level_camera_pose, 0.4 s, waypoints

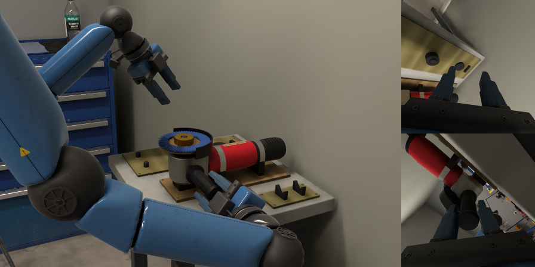R 24 392 718, -44 0 90, -57 78 -27, 39. L -77 300 1060, 52 82 24, 44 -50 75, 46. Base. Camera 449, 1 36 93, 100 -2 0
R506598429456500590443578473039 L481575515552582524544450575046 B500500500

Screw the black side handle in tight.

R506598429456500590455587478039
